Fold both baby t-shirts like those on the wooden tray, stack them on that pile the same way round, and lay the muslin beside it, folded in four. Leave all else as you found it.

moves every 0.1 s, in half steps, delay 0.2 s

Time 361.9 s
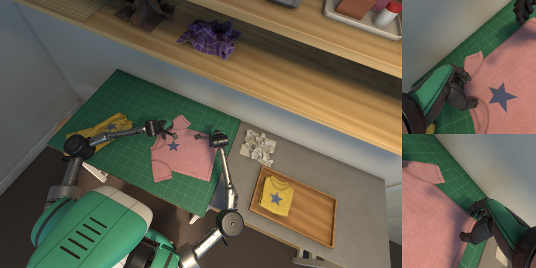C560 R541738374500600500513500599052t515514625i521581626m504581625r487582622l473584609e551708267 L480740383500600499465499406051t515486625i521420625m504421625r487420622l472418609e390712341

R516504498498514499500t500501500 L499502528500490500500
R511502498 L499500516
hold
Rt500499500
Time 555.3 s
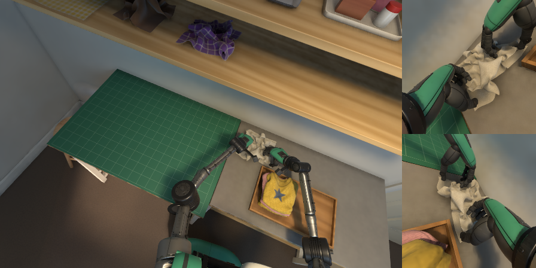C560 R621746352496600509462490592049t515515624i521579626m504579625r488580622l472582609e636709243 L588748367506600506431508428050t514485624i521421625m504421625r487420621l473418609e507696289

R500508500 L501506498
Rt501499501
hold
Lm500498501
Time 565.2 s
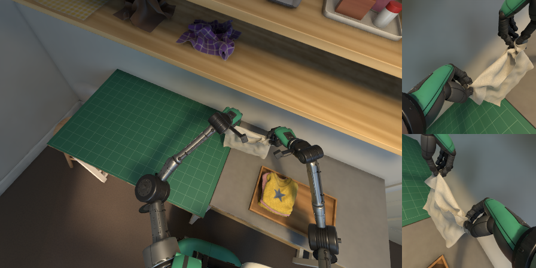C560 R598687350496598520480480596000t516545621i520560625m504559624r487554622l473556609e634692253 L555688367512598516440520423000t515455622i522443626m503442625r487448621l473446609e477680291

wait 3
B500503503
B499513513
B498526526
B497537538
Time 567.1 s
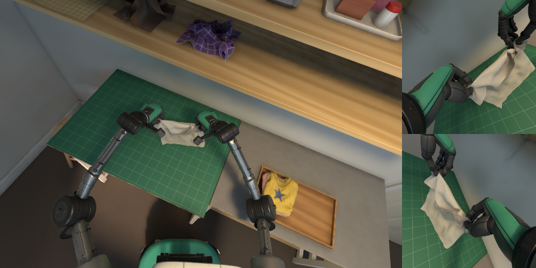C560 R519687362491598518456480587000t516545621i520560625m504559624r487554622l473556609e578692278 L473688367507598518462520410000t515455622i522443626m503442625r487448621l473446609e417680273

hold
hold
hold
hold
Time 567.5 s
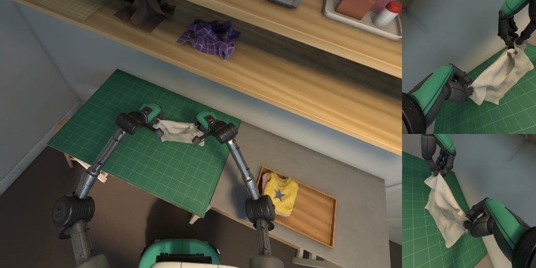C560 R518687362491598518456480587000t516545621i520560625m504559624r487554622l473556609e578692278 L472688367507598518462520410000t515455622i522443626m503442625r487448621l473446609e416680273

hold
hold
hold
hold
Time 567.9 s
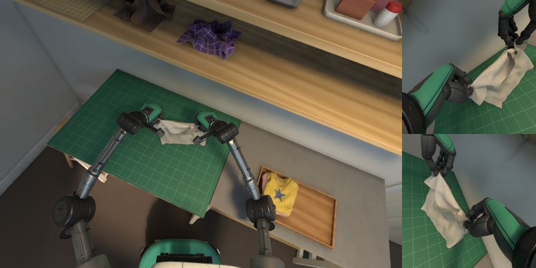C560 R518687362491598518456480587000t516545621i520560625m504559624r487554622l473556609e578692278 L472688367507598518462520410000t515455622i522443626m503442625r487448621l473446609e417680273

hold
hold
hold
hold
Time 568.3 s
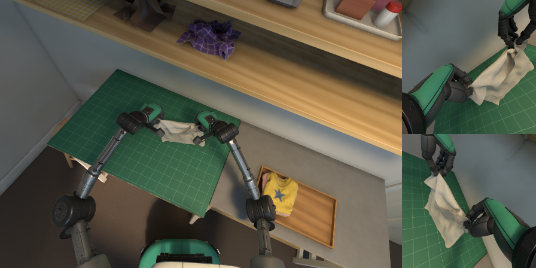C560 R518687362491598518456480587000t516545621i520560625m504559624r487554622l473556609e578692278 L472688367507598518462520410000t515455622i522443626m503442625r487448621l473446609e417680273

hold
hold
hold
hold
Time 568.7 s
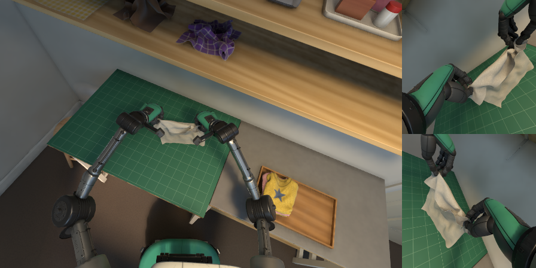C560 R518687362491598518456480587000t516545621i520560625m504559624r487554622l473556609e578692278 L472688367507598518462520410000t515455622i522443626m503442625r487448621l473446609e417680273

hold
hold
hold
hold
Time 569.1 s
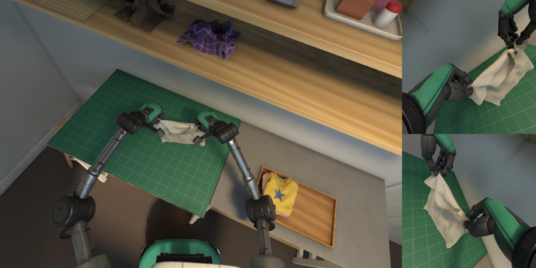C560 R518687362491598518456480587000t516545621i520560625m504559624r487554622l473556609e578692278 L472688367507598518462520410000t515455622i522443626m503442625r487448621l473446609e417680273

hold
hold
R503500492500504500500 L503500492
R504500486499506502500 L503502485498498499500
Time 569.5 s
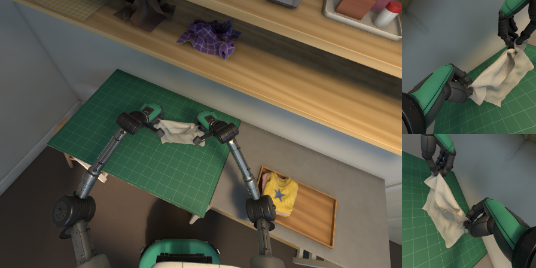C560 R518687362491598518456480587000t516545621i520560625m504559624r487554622l473556609e578692278 L472688367507598518462520410000t515455622i522443626m503442625r487448621l473446609e417680273

R506502480498508503500 L504502479
R507502478498510503500 L505502477498498496500
R508502477497512501500 L505502474498496496500
R507504474496512502500 L504504472497496498500
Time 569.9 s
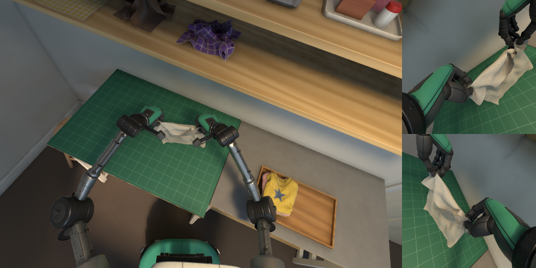C560 R519687359490598517460480590000t516545621i520560625m504559624r487554622l473556609e580694277 L473689364508598518463519409000t515455622i522443626m503442625r487448621l473446609e415681272

R507504471496512502500 L505504470497496498500
R510504470498514503500 L506504468496496495500
R511504469498516503500 L507504467496496495500
R512504467495516504500 L507504464495496497500
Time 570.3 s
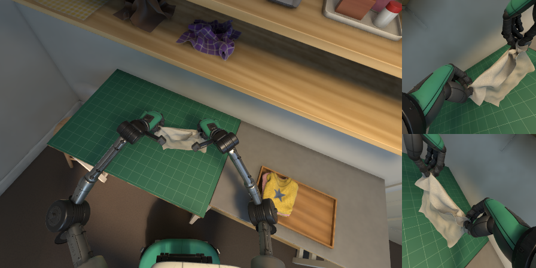C560 R521688353490598516469481593000t516545621i520560625m504559624r487554622l473556609e582697275 L474689358510598516467519408000t515455622i522443626m503442625r487448621l473446609e412682269

R510504466495516504500 L507504464495496497500
R510502466498516503500 L507504464496496495500
R511504464498516503500 L507506464496496495500
R511504464497516505500 L507504464496496495500
